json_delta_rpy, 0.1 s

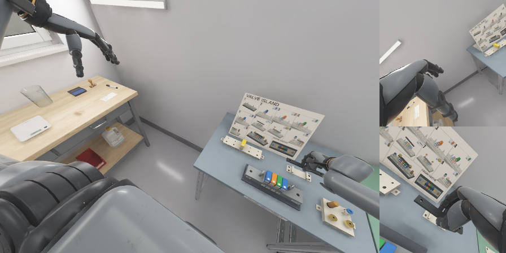R 650 -309 126, 1 0 -100, 100 -3 1, 15, tips 17 31 123, 25 62 124, 6 62 124, -13 42 57. L 330 509 552, 0 0 -100, -100 0 0, 96, tips 17 13 122, 29 -106 123, 6 -107 125, -18 -107 121. Base. Camera 118 40 719, 58 35 -73, 51 -86 0

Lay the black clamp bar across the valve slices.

{"right": {"position": {"x": -19.1, "y": 17.2, "z": 3.6}, "grip": 0.00}}
